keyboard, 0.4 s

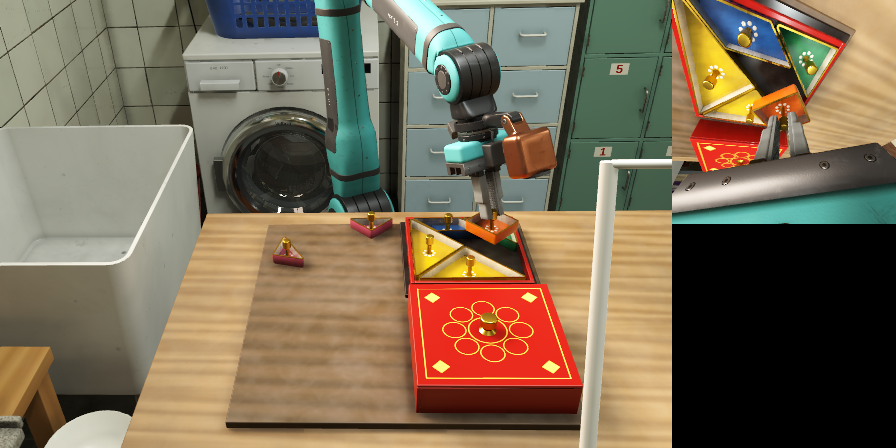R 235 598 950, 19 93 -33, 87 0 50, 13. Camera 705, -2 54 84, 100 3 0

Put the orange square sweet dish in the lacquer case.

> d3 f1 q1 x13
